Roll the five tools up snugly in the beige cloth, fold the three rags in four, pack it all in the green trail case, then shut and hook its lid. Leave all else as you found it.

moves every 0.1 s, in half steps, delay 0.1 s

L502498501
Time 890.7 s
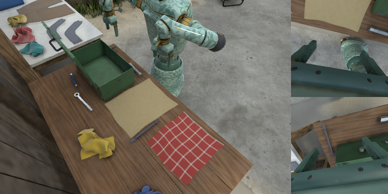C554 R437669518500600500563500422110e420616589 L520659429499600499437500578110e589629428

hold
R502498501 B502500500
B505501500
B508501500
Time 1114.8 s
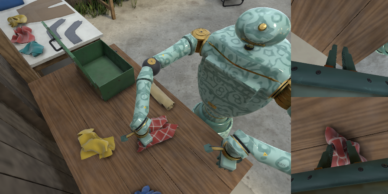C554 R493707324500600500437500578035e505639395 L576685295501600500536500593014e642627266

R503444508500498500525 L492504516500482500540
R506432514500494500500 L487506525500474500526
R515440523500492500500 L485508530499468502500
R524460537500490500500 L483508529499466502500
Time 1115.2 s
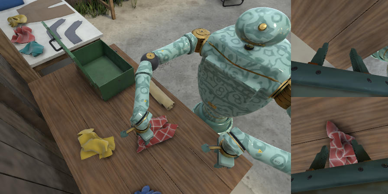C554 R494697326500600500435500576060e503633398 L574686299501600500522500598054e639626266

R535478551500486500500 L483508529500466500500
R547488566501484498500 L482508531500466500500
R559492579501484498500 L484510532500466500500
R564494582501484498500 L485510530499468502500
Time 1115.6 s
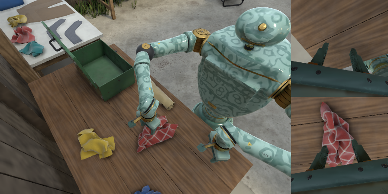C554 R502692338499600500428500569060e497629409 L570689305500600500496500600054e632625267

R564498577501484498500 L483508529499468502500
R561506569501484498500 L483508529500466500500
R558516563501484498500 L483508529500466500500
R553528554501486498500 L484508528499470502500
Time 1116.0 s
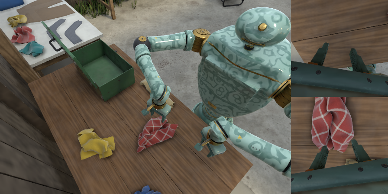C554 R515692354499600499420500560060e493628422 L566691311500600500471500596054e625623269

R548534547503488499500 L487508525499474502500
R539532538503490499500 L490506520500478500500
R529526526501492498500 L493502514502484501500
R515514514 L496500507502490501500
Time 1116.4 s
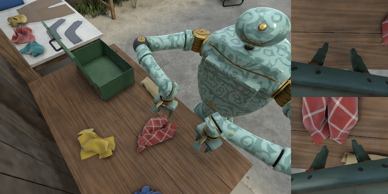C554 R524699363500600500415500553060e493632428 L564692316500600500454500589054e619622271

R506504505
hold
hold
R500510500
R500522500
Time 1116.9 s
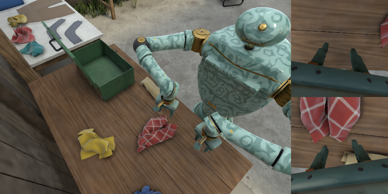C554 R525700364500600500415500552060e492633428 L563692317500600500452500587054e618622271

R500532500
R498538499
R498542499
R498540499
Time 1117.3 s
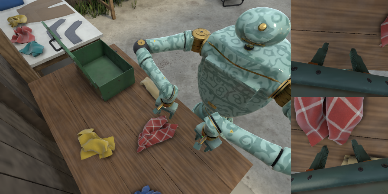C554 R525707364500600500415500552060e493637428 L563692317500600500452500588054e618622271

R500532500
R500522500
R500510500
hold
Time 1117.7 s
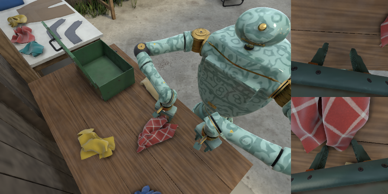C554 R525714364500600500415500552060e493641427 L563692317500600500452500588054e618622271

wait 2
R502500501
R502502501
R502504501
R500502500500500500492
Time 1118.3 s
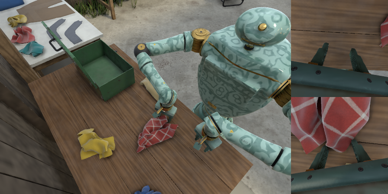C554 R525715364500600500415500552060e493641427 L563692317500600500452500588054e618622271

R499502502
hold
hold
R502502501500500500492
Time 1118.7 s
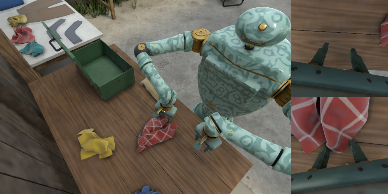C554 R525715364500600500415500552052e493641427 L563692317500600500452500588054e618622271

hold
R502504501500500500492
hold
R502502501500500500492
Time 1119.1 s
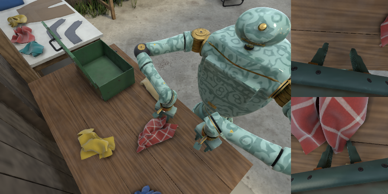C554 R525715364500600500415500552036e493641427 L563692317500600500452500588054e618622271

hold
R500504500501500498491
hold
R502502501500500500491
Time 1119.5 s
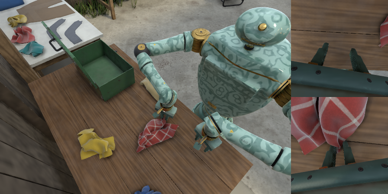C554 R524715364500600500415500552019e493641427 L563692317500600500452500588054e618622271

R502502501500500500491
R502504501500500500494
R502504501500500500494
R502502501500500500495
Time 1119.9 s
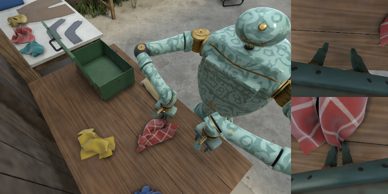C554 R524715364499600500415500552010e493641427 L563692317500600500452500588054e618622271

R502502501501500498495
R502504501501500498495
hold
hold
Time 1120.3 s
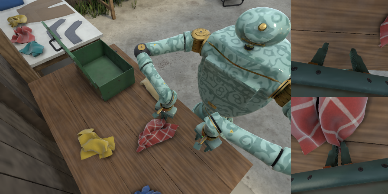C554 R525715364500600500415500552009e493641427 L563692317500600500452500588054e618622271

R502502501
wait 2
R495492506500494500500 L489504517500502500495
R490480511500490500500 L477508536
R483468516498486499500 L467514553498504499500
R478464518498482499500 L460518561
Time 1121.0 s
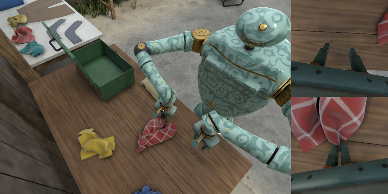C554 R524713365500600500413500549009e493640428 L561694320500600500452500588049e614623273

R474468520500482500500 L458520566499504502500
R472472520500482500500 L458522564
R469476522500482500500 L459526562
R464480522500480500500 L458528561500502500500
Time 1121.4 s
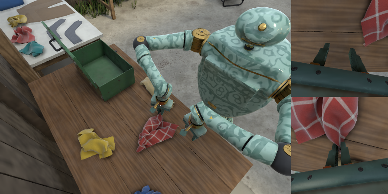C554 R518706369500600499407500537009e492634435 L552698334500600499455501589049e599625282

R461482523500480500500 L459532562
R461486525502482501500 L461532559
R468490519502486501500 L469528547
R478494513500490500500 L479520532e477524527
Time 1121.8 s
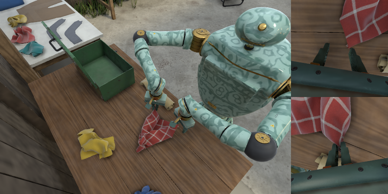C554 R510703374500600500403500524009e492631443 L543705347501600499456501590049e587629293

R487498507 L489510517e492518512
hold
hold
hold
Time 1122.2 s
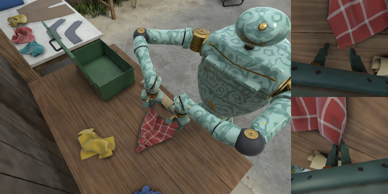C554 R506702376500600500402500519009e492630445 L540707351501600500456501590049e584633297

L502508501499506502506
L503514504499514502500
L504518506502518501500
L501518507502520501500
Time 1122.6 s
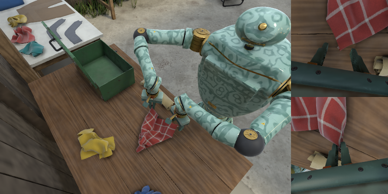C554 R506702376500600500402500519009e492630445 L540709351500600499460501592055e584634297

L502518505500518500500
L502516505500516500500
R502498501 L503510504500510500500
hold
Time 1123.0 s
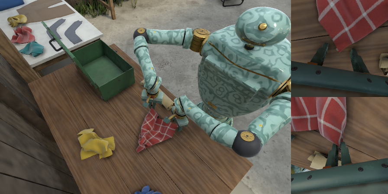C554 R506702376500600500402500519009e492630445 L541713353500600500473500596055e584638297

hold
hold
L500500500
L500502500
hold
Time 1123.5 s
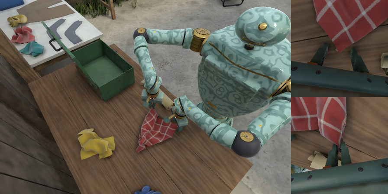C554 R507702376500600500402500519009e492630445 L541714353500600500474500597055e584639297

L502502501
L502502501500500500492
hold
hold
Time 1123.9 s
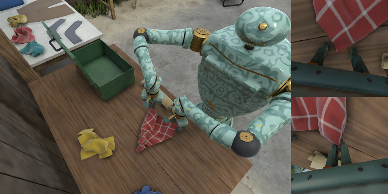C554 R507702376500600500402500519009e492630445 L541714353500600500474500597055e584639297

hold
hold
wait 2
L500502500
L500502500500500500492
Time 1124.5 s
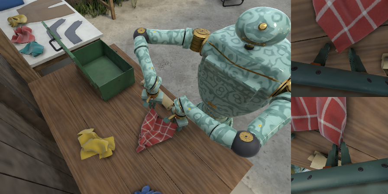C554 R507702376500600500402500519009e492630445 L541714353500600500474500597047e584639297

hold
hold
hold
L502502501500500500492
hold
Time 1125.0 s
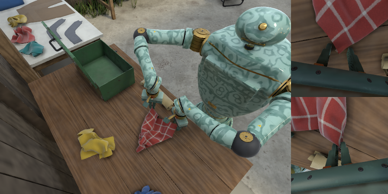C554 R507702376500600500402500519009e492630445 L541714353500600500474500597031e584639297

hold
hold
L500504500500500500492
hold
hold
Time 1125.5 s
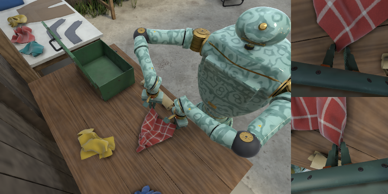C554 R507702376500600500402500519009e492630445 L541714353499600501474499597023e584639297

L501502498
L501502498498500499492
hold
hold
hold
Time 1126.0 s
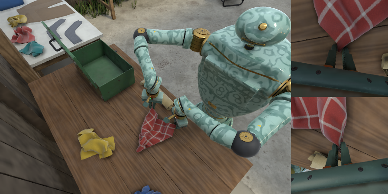C554 R507702376500600500402500519009e492630445 L541714353500600500474500597015e584639298

L502502501500500500492
L502504501500500500492
L502504501500500500495
hold
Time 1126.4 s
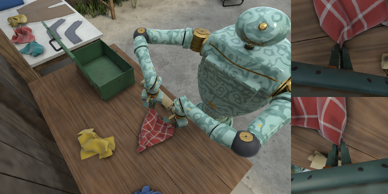C554 R507702376500600500402500519009e492630445 L541714353499600500474500597005e584639297

L501502498
hold
hold
hold
L501504498
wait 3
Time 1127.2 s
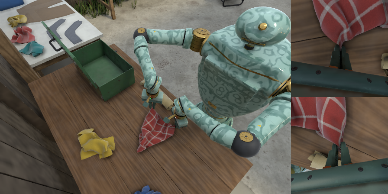C554 R507702376500600500402500519009e492630445 L541714353499600500474500597002e584639297

R501486498500498500500 L501488489500504500500
R501472498 L499470479500508500500
R504456497502496501500 L498452472500510500500
R504448497 L500442469498514499500
